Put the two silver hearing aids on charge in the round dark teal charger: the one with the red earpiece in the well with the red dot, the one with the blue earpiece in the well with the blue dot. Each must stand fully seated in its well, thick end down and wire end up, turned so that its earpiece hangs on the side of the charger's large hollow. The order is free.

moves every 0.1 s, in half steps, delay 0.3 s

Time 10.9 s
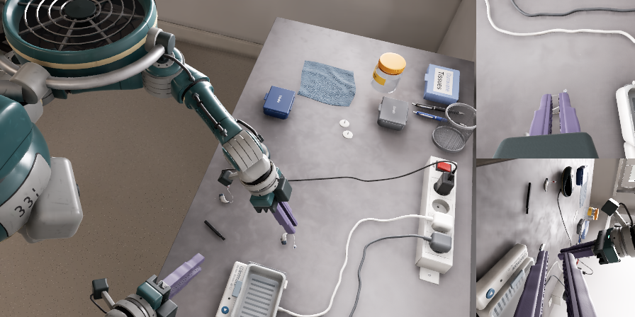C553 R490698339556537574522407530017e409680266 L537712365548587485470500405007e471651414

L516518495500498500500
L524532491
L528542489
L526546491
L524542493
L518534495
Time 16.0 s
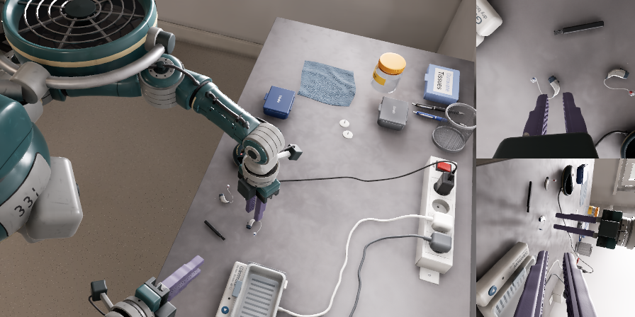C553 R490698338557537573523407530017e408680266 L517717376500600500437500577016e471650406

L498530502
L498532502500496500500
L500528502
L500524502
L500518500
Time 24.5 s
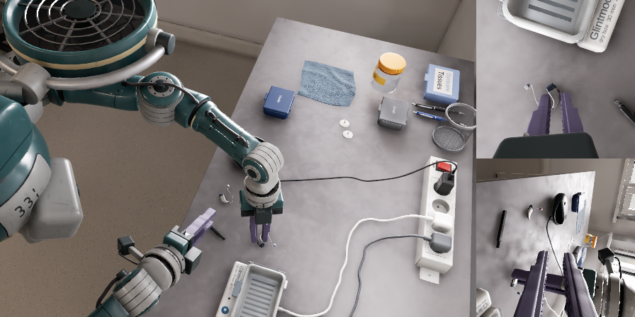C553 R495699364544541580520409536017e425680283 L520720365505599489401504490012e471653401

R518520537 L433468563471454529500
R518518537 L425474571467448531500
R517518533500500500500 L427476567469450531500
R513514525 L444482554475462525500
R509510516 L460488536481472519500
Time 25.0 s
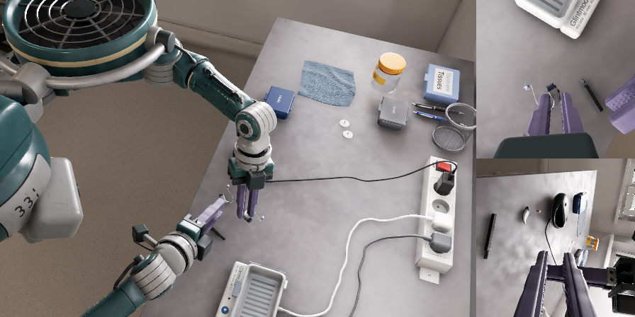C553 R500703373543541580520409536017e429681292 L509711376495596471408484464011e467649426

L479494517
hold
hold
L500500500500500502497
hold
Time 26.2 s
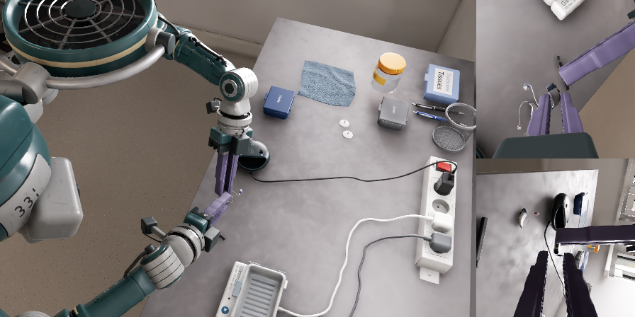C553 R502705377543541580519409536017e430681297 L500708384490590457420467450011e460650439

R511508516
R509508516
R507506514
R506504510
hold
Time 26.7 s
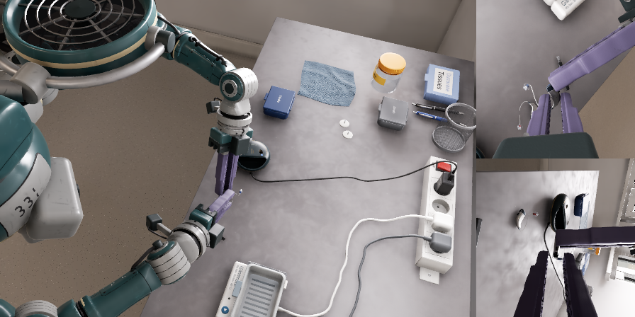C553 R504707380542541581520409536017e432680302 L500708384490590457420467450011e460650439

hold
R500500500500500502500
R500500500500500502495
hold
hold
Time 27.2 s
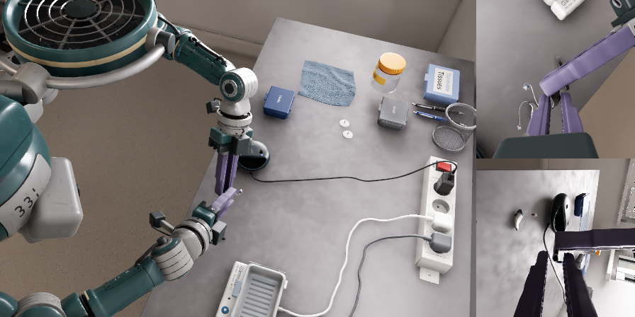C553 R505707381542541581520409536017e432680304 L500708384490590457420467450011e460650439

R500500500498500500497
hold
R500500500500500500497
hold
hold
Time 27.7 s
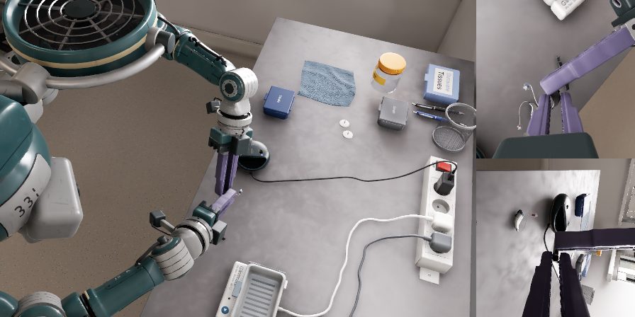C553 R505707381542542580521409537008e432679304 L500708384490590457420467450011e460650439

hold
hold
L500500500500500500505
hold
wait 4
L502496502
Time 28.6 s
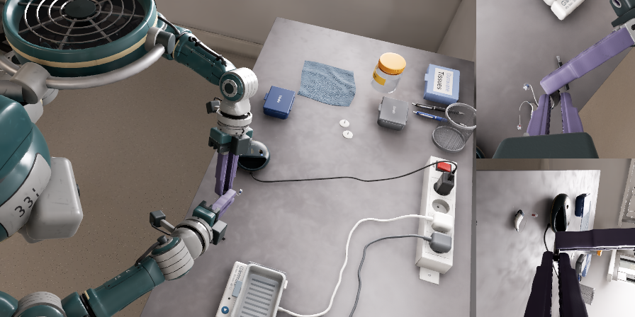C553 R505707381542542581521409536006e432679304 L500708384490590457420467450016e460650439

L502488506
L503474512500496500500
L505462518502490504500
R500500500502502504500 L507462516505472514500
R500500500507508514500e500502500 L510470510511446526500e504478492
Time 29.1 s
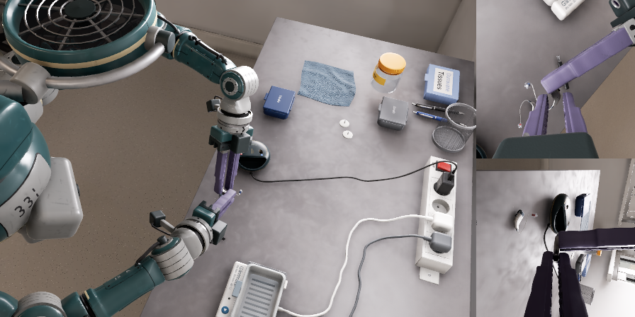C553 R505707381542542581521409536006e432679304 L501706385490590457420467449016e460649440

R500500498519518533500 L510482502514422537500
R500502498530528555500 L510492498518404545500
R500502500539538572500 L510498494520396549500
R500500500543542582500 L510500492520392551500
R500500500545544584500 L510498492520392551500e515484471
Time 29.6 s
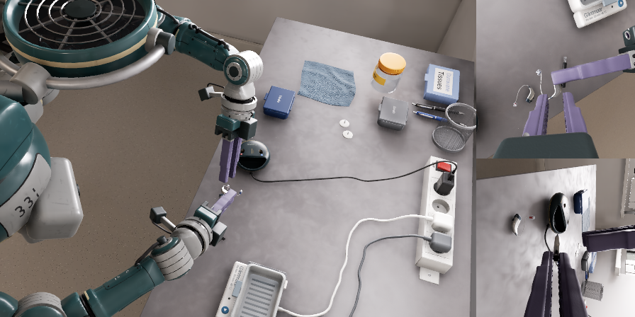C553 R505707381542541581541412524006e432680304 L503700387489591460460460418016e461645438

R500500500547544584500 L510498492520392551500
R498502500547544582500 L510498492520394551500
R498502500545542580500 L508498492518398549500
R498502500537536570500 L506500494516412541500
R500500500528526551500 L506500496513434531500
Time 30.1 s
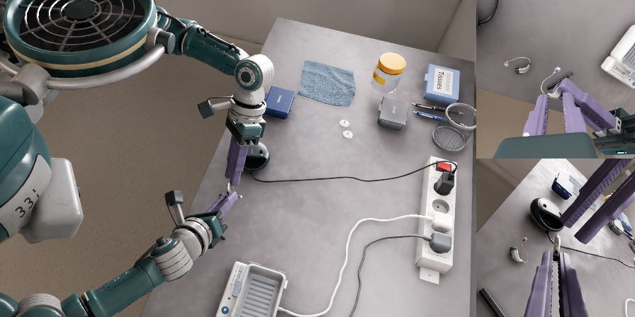C553 R505708381543540581587458475006e432681304 L505699385484592464553477418016e465643431

R500498500517516531500 L504500498507460518500
R500500500507508514500 L502500498504482508500
R500500500
hold
hold
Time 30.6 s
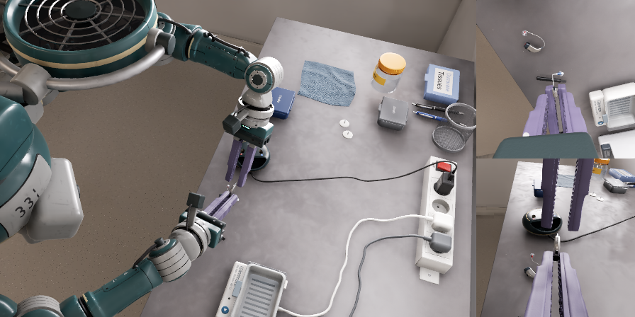C553 R505708381544540580588499453006e432681303 L506699384481591464588500452016e466643427

L500502498
L498506498
L498514496498500500500
L496518494
L496520492
L494520492
L496516494
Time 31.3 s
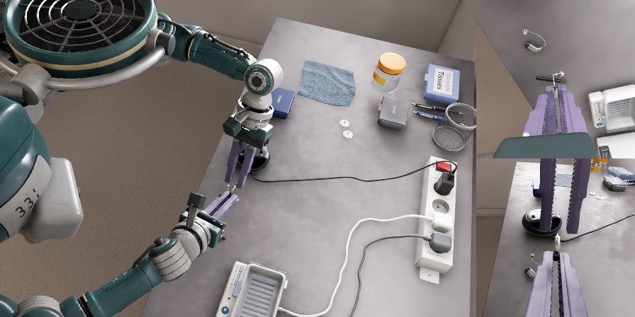C553 R505708381544540580588499452006e432681303 L506701384481591464588499452016e466644427

L498512496
hold
hold
L500500500
L500500500500500500495
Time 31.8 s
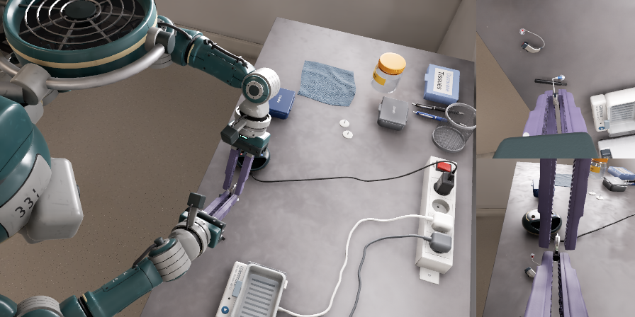C553 R505708381544540580588499452006e432681303 L505704382481591463588499452016e466645428

hold
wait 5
L500500500500500500497
hold
L500500500500500500497
hold
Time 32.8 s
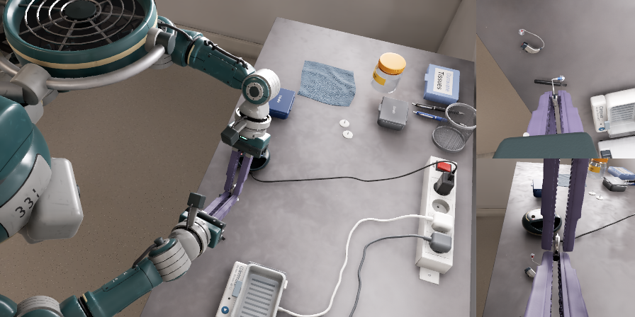C553 R505708381544540580588499452006e432681303 L505705382481591463588499452008e466645428

hold
hold
hold
R500500500500500500511
hold
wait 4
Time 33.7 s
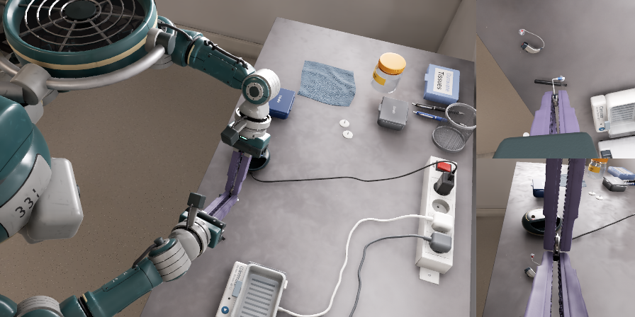C553 R505708381544540580588499452008e432681303 L505705382481591463588499452006e466645428

R498498494 L500498502
R493492486 L502492504
R483484469 L504488508498508498500
R472474451 L507486516498520492500
R465468434 L513490529499542482500
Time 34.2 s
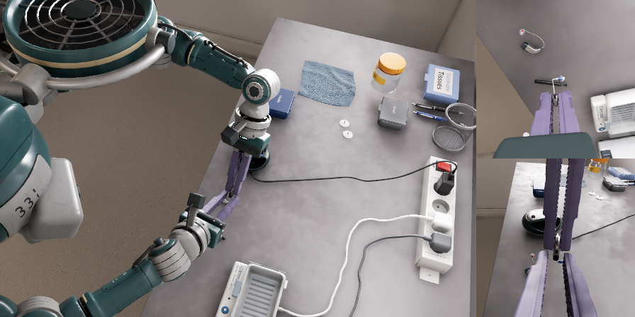C553 R504707380544540580588499452017e431681302 L505704382481591463588499452006e466645428

R463466430 L518496541499564472500
R466470441 L522504547499580466500
R474476455 L524508553499590464500
R483486473 L524510553499596464500
L524510555501598466500
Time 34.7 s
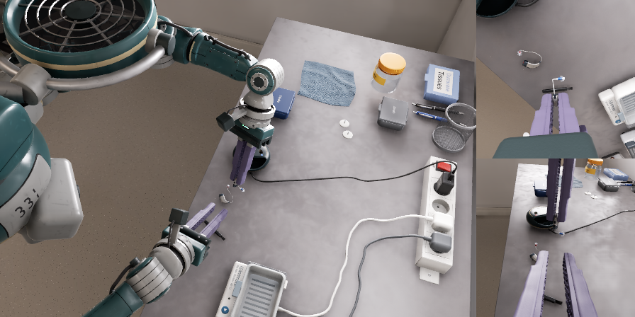C553 R497700367544541580588499452017e426680285 L508702390483594469563486424006e467645427

L526510553503600466500
L526510555505600470500
L526510553507602472500
L526510553507600476500e500496494
L526510553509602478500
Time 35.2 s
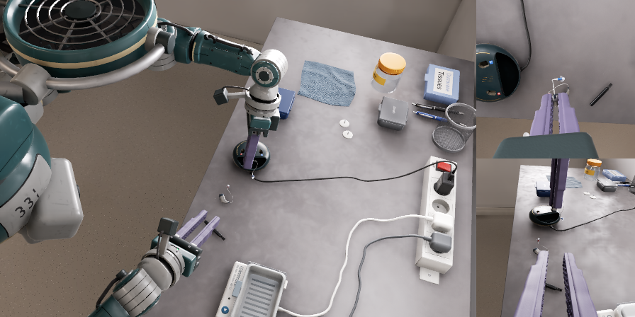C553 R495699363544540580588499452017e424680282 L514705402489598482485480403006e467646427

L526508555511602480500
L524510551511598482500
L522512545511588486500
L517518535508568490500
L511522520506542494500
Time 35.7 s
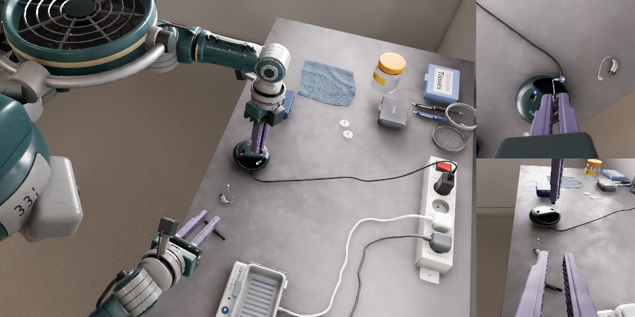C553 R495699363544540580588499452017e424679282 L520707415496600495417494444006e467646426

L506526510502520496500
L502528504
L500526502
L500520500
L500512500
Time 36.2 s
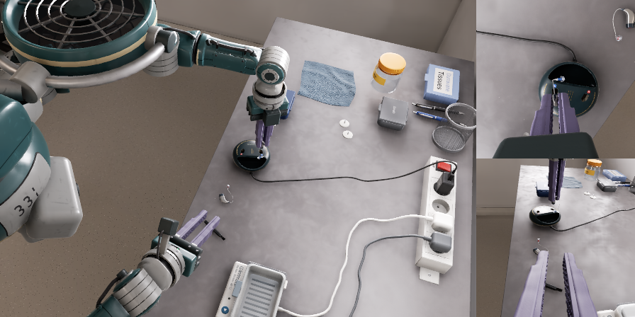C553 R495699363544540580588499452017e424679282 L522712420500600499403499475006e467649426

hold
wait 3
L502500502
L502502502
L500504500
L500506500
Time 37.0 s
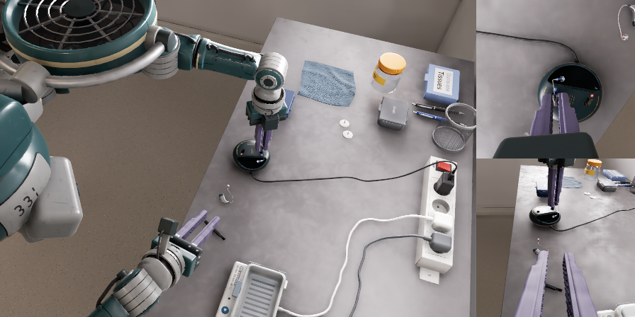C553 R495699363544540580588499452017e424679282 L522715420500600499403500474006e467650426

L500508500
hold
hold
hold
L500502502
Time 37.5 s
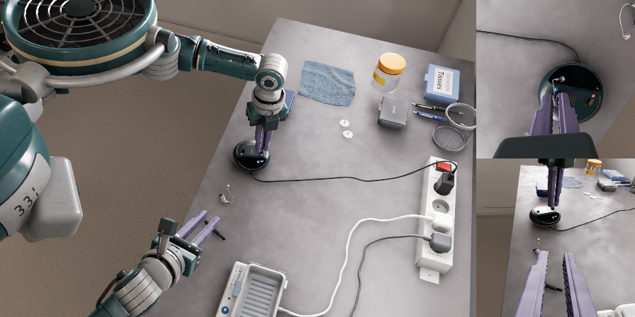C553 R495699363544540580588499452017e424679282 L522716420500600499403500474006e468651425

L500506502
L498508502
L498508500500500500509
L500506500
hold
hold
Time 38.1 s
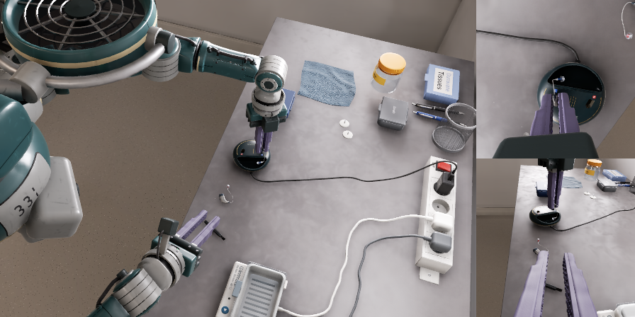C553 R495699363544540580588499452017e424679282 L522717420500600499403500475006e467651425

hold
hold
hold
hold
R498500496506504508500 L500490500
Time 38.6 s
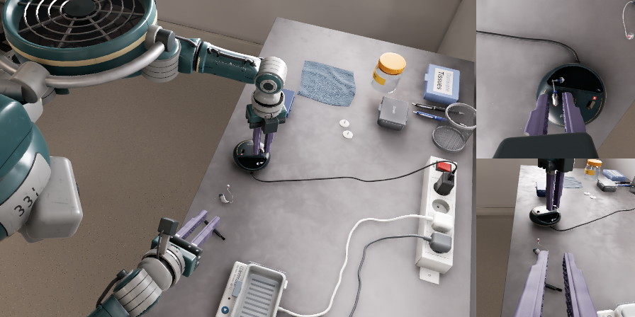C553 R495699363544540580588499452017e424679282 L522718420500600499403500474015e467652425

R494498490511510520500 L500478500
R491498482522522539500 L498460498500498500500
R487498473530530553500 L492450492500496500500
R483500469537536562500 L479454469500486500500e487470525
R481500467541538566500 L462468446500476500500e487474533
R479500467543538568500 L441488418500464502500e485480531
R479500467543538570500 L428502399500456502500
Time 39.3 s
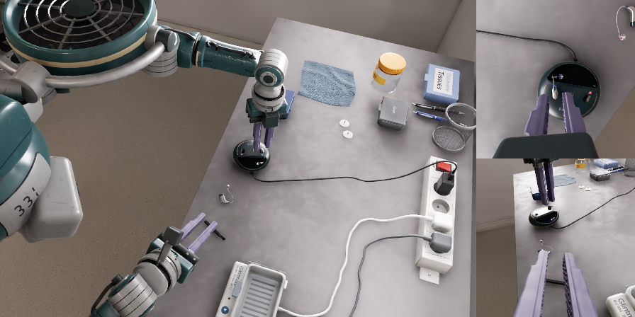C553 R493698359545540580576529442017e421680278 L522710419500600499404500473015e466647428

R479498467543538570500 L424512391500452502500
R481500467543538568500 L430520399500454502500
R483500469543536566500 L445532422500464502500
R483500471541534562500 L464542448500476502500
R487500477532526549500 L483542475
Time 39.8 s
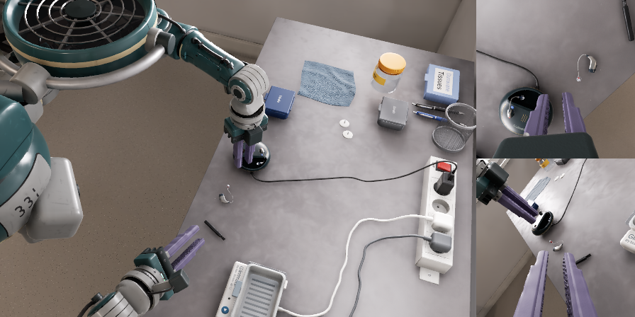C553 R488698352548538579527579445017e413683272 L508709399501600500417501444015e464645433

R491498484523518533500 L492534490
R496500492511510516500 L498518498
R498500498506504506500
hold
hold
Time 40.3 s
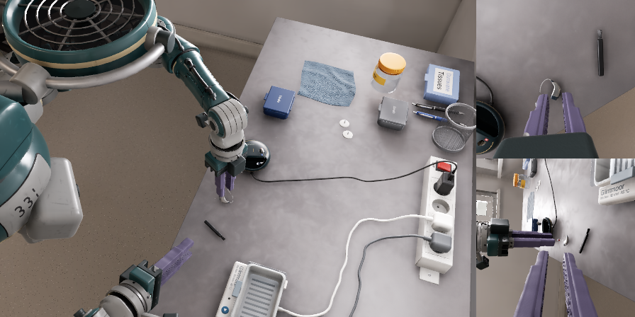C553 R485698346551537578481593468017e408683269 L501717390500600501426500433015e465648430

hold
L500506500
L500514500
L500524498498500500500
L500532496
L500532498e502506496
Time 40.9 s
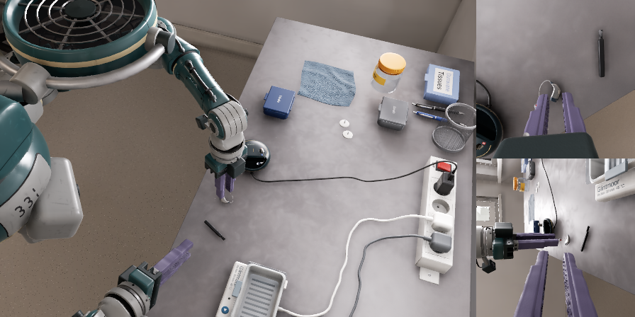C553 R485698346551537578480593470017e408684269 L501718390500600500425500433015e465648430

L500528498
L500522498
L500518498
L500514500
L500508500
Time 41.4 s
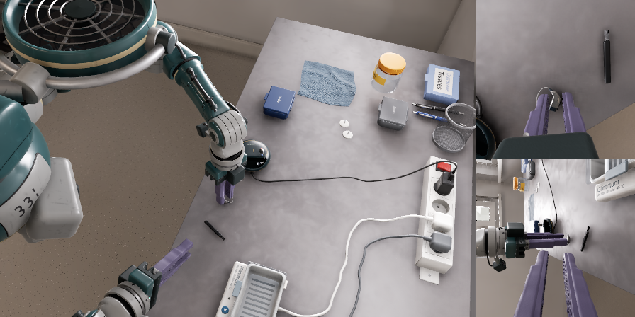C553 R485698346551537578480593470017e408684269 L501724389500600499425499433015e466650429

hold
L500502500
hold
L500500500500500500495
L500500500
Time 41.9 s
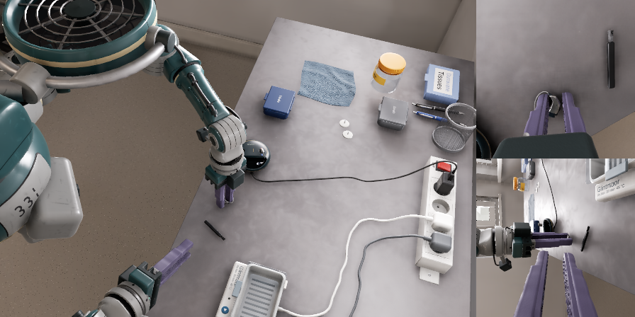C553 R485698346551537578480593470017e408684269 L501727389500600499425499433015e466651429

hold
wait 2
L500500500500500500497
hold
L500500500500500500497
hold
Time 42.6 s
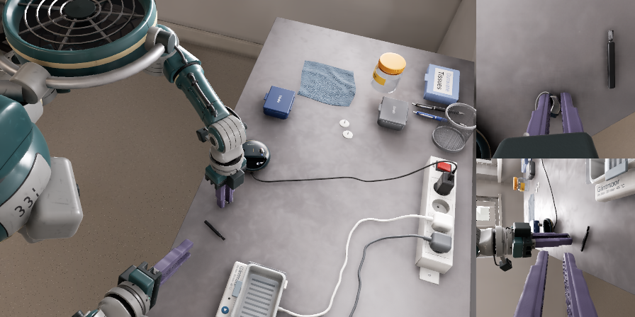C553 R485698346551537578480593470017e408684269 L501727389500600499425499433012e466651429

hold
R504502504 L500490500
R508504510 L500478500
R513508521 L500460500
R517512527 L500446496498496500500
R521516533 L499442480494484506500
R523518535498500500500 L500446462490468512500
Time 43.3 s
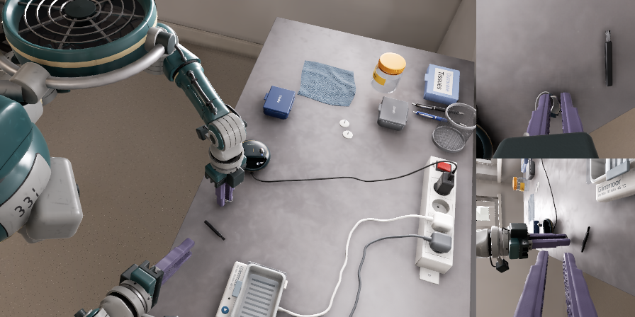C553 R486699348551537578480593469017e410684270 L501723389500600499425500433011e466650430

R525518535 L501458434483448521500
R525516533 L502468412477432527500
R523516533 L502476402475426533500
R519516533500502500500 L502476406477428533500
R515512525 L501482426483442529500
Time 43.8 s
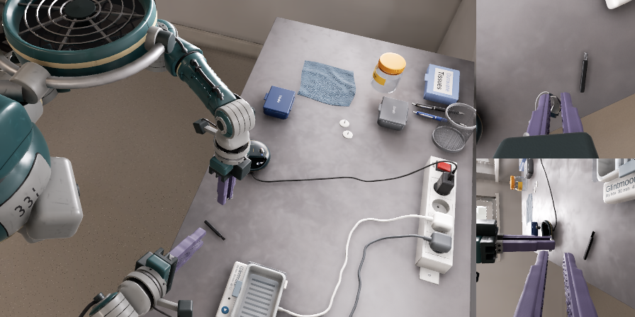C553 R491703356551537578480593469017e415686278 L501712378491599488449485415011e468647425

R511508516e505504512 L502486448487460519500e507500472
R506504508 L501494474494480510500
L502496490498492504500
L500500500498498500497
L500500500
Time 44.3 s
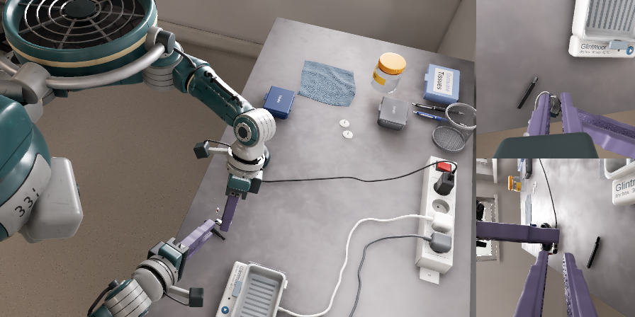C553 R495705361551537577480593469017e419687283 L502708363480593469493467406011e470648416

hold
hold
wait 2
R502502502
R504502504
R508504510
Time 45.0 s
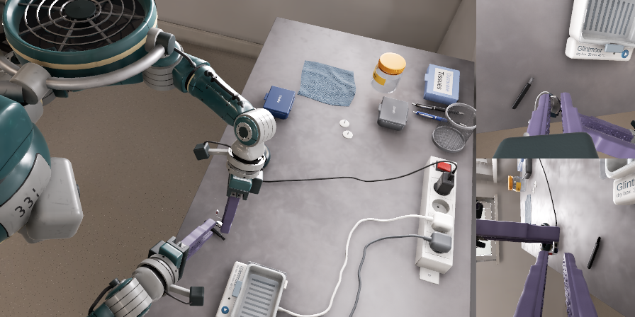C553 R495705361551537577479593469017e419687283 L502708362481593468494466406011e470648416

R509506514500500498500
R511508516
R509508516
R507504512502500498500
R506502508
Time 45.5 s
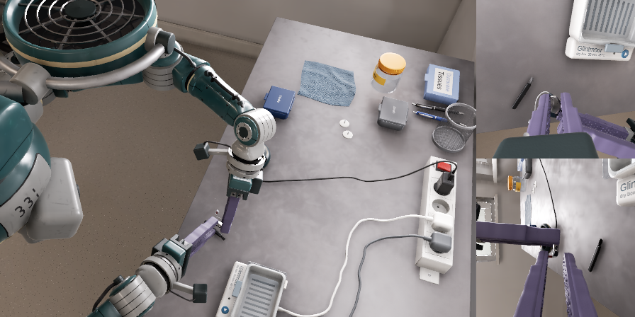C553 R496707363552537577480593469017e420687285 L502708363481593468494467406011e470648416

R504502504
hold
hold
R500500500500500500495
hold
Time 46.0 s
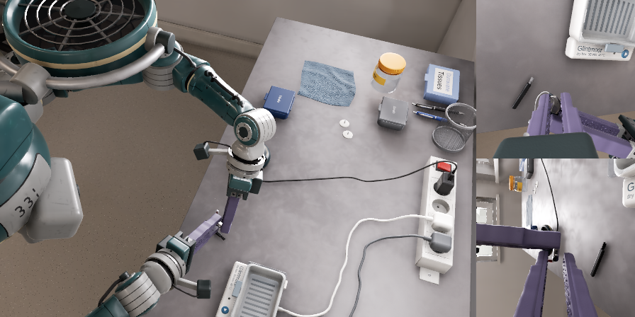C553 R498707365552536578481593470017e421688287 L502708362481593468494466406011e470648416

hold
hold
R500500500500500500496
R500500500500500500497
R500500500500500500497
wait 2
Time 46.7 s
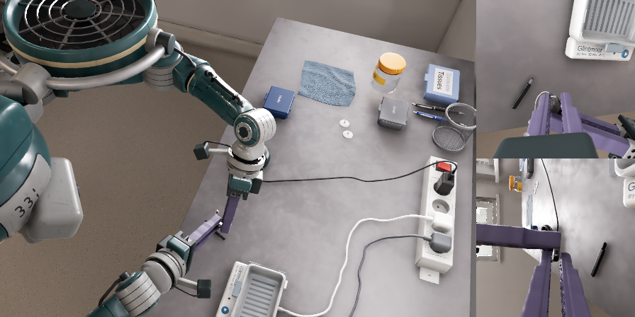C553 R498707365552536578481593470008e421688287 L502708362481593468494466406011e470648416

hold
R500500500500500500497 L500500500502500500505
hold
hold
R500500500500500500505
L502496502
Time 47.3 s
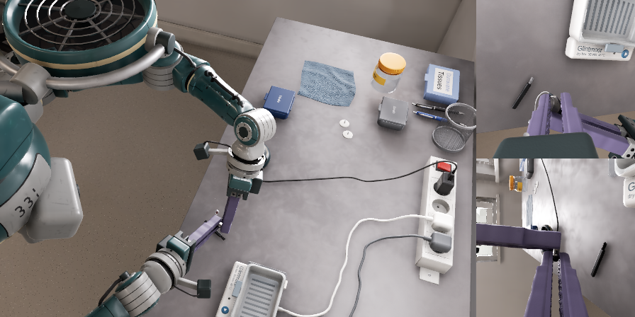C553 R498707365552536578481593470006e421688287 L502708363481593469494467406013e470648416

L504488504
L506474508500498502500
L507460514502492504500
R500500500496498496500 L503458516506476508500
R500500500489494486500 L499468516511452516500
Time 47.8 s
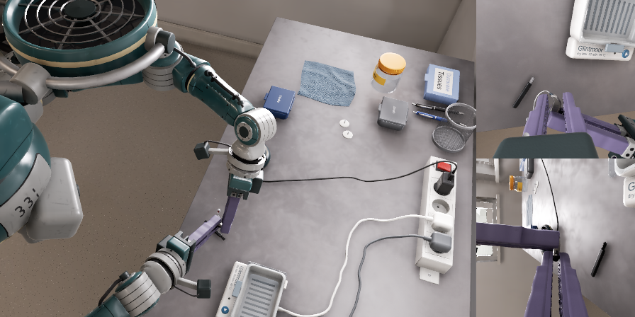C553 R498707365552535578481593470006e421688287 L502707363481593469494467406016e470647416

R500500500477484467500 L494482512515430525500
R500500500464474446500 L488490509519416531500
R500502498453468432500 L486496507521410531500
R500500498447464424500 L486498507521408531500
R500500500445462420500 L488498505519420527500
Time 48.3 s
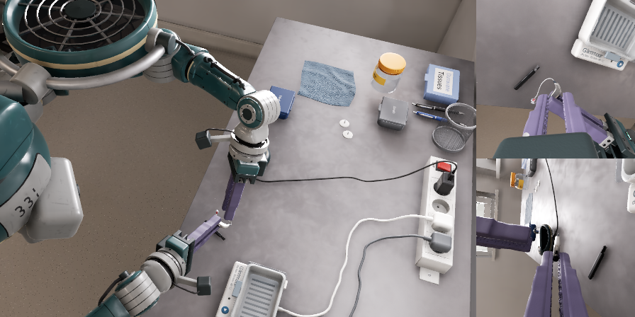C553 R498707366552536578496592460006e421687287 L502699366480593469529475408016e469644418

R500500500445460418500 L492498506513440523500
R500500500445460420500 L496500502507464514500
R500502500447462422500 L498500502504484506500
R500500500455468434500
R500502500466476451500
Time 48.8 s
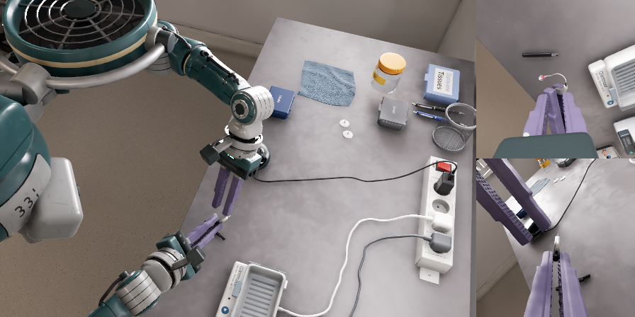C553 R498707365551537577560550437006e423684285 L499699368479593469581499442016e469643421

R500500500479486471500
R500500500491492486500
hold
hold
hold
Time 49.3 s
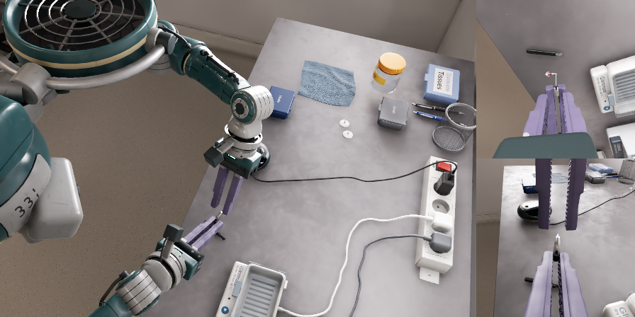C553 R498708365551538577583501444006e424682284 L499699368479593470583501445016e469643421

L500504498
L498506496
L496512496
L496518494
L496522494498500502500
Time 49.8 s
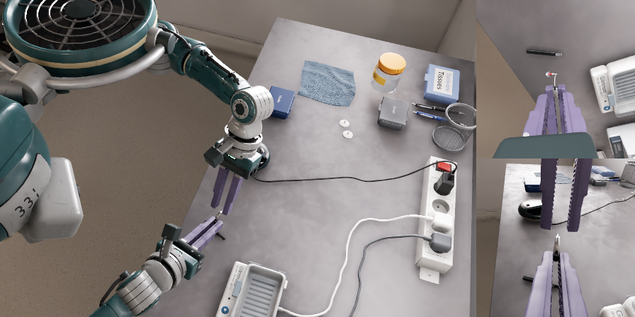C553 R498708365551538577584500445006e424682284 L499699368479593470583501445016e469643421

L496522494
L496516494
L496512496
hold
hold
